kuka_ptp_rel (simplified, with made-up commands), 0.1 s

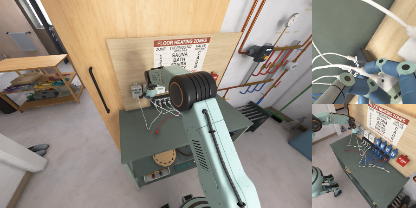R joints -5 36 70 -3 44 6, 684 50 173, 37 0 -93, 93 0 37, 19, tips 0 27 100, 11 4 134, -11 5 135. Torso joints 277. Base. Camera 53 186 685, 72 -21 -66, -28 -96 0

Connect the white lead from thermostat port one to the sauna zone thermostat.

PTP_REL {A1 0.02, A2 0.47, A3 -0.66, A4 -0.71, A5 0.31, A6 1.12}
GRIP(3.6)
